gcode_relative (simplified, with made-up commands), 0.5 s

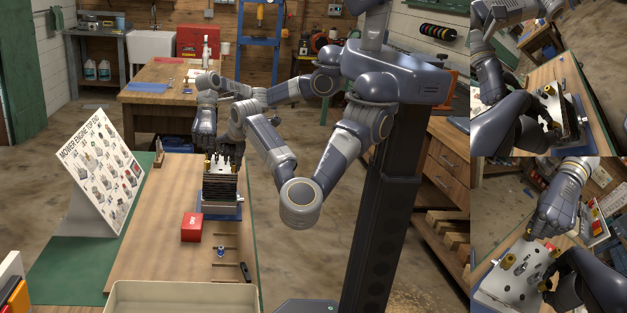R 483 -43 193, 0 0 -100, 3 100 0, 5, tips 7 32 124, 19 59 126, 7 45 63, -10 43 56, -22 42 51. L 404 41 193, 0 0 -100, -29 96 0, 5, tips 23 -33 124, 15 -62 126, 7 -45 63, -11 -43 56, -22 -42 51. Base. Camera 456 1159 722, -4 -91 -41, -100 2 6

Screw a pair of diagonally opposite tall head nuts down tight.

T1 G91 G1 X-0.5 Y-1.1 Z20.2 A-0.1 B0.2 C1.9 S16.5
T1 M100 (thumb) 5.5 -6.4 0.7
T1 M100 (index) -1.7 10.4 -0.4
T1 M100 (middle) 0.0 -1.7 7.5
T1 M100 (ring) 0.3 -2.0 5.0
T1 M100 (little) 0.0 -1.7 3.6
T2 G91 G1 X-0.1 Y0.5 Z19.6 A-0.2 B-0.1 C1.9 S13.5
T2 M100 (thumb) -5.2 7.4 0.0
T2 M100 (index) -0.2 -5.9 0.0
T2 M100 (middle) 0.0 2.6 6.3
T2 M100 (ring) -0.2 1.7 5.2
T2 M100 (little) -0.1 1.2 4.4
